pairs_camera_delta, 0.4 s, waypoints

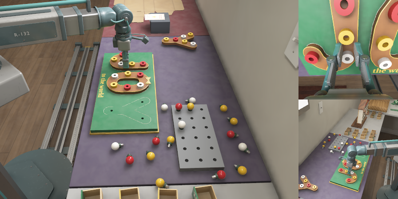R -106 -167 1119, 0 73 69, 3 69 -73, 23. Base. Camera 1457, 0 -73 -69

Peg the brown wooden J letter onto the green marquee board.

position x=+0 y=+8 z=+10 rotation rx=+0.3 ry=-0.1 rz=+0.0 grip=-14 | base forward=+0 left=+0 turn_left=+0.0
